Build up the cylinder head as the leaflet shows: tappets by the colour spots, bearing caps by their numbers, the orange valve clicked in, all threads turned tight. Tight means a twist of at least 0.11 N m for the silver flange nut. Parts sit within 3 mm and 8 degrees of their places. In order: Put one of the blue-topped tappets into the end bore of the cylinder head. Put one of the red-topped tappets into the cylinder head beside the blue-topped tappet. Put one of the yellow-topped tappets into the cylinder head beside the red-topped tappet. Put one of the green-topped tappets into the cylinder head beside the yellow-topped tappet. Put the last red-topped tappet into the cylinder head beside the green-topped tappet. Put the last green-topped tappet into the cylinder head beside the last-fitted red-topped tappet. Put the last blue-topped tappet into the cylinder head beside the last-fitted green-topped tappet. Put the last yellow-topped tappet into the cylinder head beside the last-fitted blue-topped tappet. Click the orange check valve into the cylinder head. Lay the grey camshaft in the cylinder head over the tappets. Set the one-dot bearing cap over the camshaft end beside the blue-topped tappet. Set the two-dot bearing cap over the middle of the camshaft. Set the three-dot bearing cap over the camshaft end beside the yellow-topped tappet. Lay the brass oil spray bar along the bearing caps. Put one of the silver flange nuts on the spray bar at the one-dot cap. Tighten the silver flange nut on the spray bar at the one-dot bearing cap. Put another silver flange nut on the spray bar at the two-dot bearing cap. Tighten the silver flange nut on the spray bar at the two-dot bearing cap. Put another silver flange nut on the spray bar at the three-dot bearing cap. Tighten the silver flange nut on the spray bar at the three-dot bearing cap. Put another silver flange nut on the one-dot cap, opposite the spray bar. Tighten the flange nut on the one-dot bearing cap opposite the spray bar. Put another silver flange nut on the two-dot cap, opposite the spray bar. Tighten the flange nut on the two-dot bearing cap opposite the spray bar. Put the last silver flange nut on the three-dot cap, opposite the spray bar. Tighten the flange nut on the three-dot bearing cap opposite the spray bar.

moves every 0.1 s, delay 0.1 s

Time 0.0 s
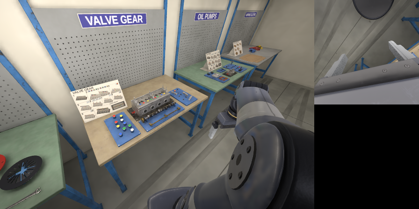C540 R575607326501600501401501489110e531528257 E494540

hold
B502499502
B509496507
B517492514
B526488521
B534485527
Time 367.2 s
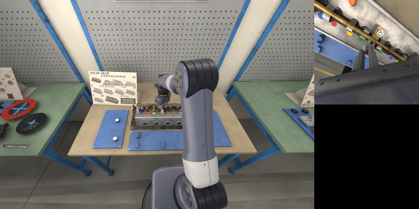C548 R508652381500600500564501577012e525544314 E500548

R504494500500499500500
R508484501500497500500
R520482503500492501500
R537490505500484501500
R549496507500479500503
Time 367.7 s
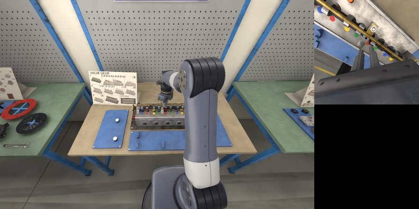C548 R515646382499600499556501583015e528542313 E500548

R553499508500478500500
R552500508500477500500
R553500509501476500500
R553499509501477500500
R553499508500477500500
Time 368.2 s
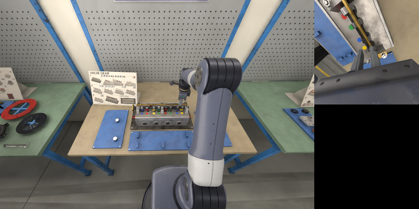C548 R544646387499600499516501599018e540543315 E500548

R551502508500477500503
R551507508501477500500
R549515507501478500500
R547522507500480500500
R545526507500481500500
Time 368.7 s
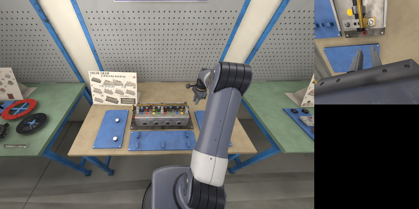C548 R571651392499600499473500596021e553549321 E500548

R544528507501480499500
R544528507501480499503
R544527507501481500500
R544527507501481500500
R544527507501480500500
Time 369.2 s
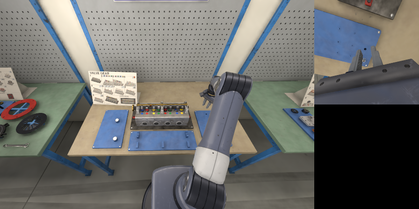C548 R596666397499600499440500580024e567564329 E500548

R543527507501480500500
R542526507500481500500
R535522506500485499500
R525518503501489499500
R514511501501493500500
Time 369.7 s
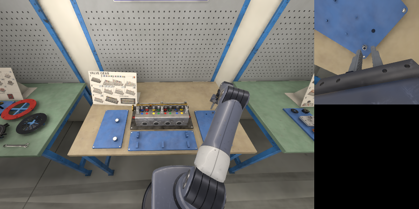C548 R618681401500600499417500556024e580584335 E500548

R506504500
hold
hold
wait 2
R498498500
hold
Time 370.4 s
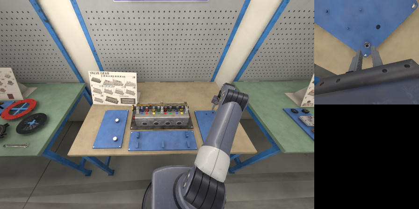C548 R621683401500600499415500552024e582589335 E500548

hold
hold
R498508498500499499500
R497517498
R498519498500499500500
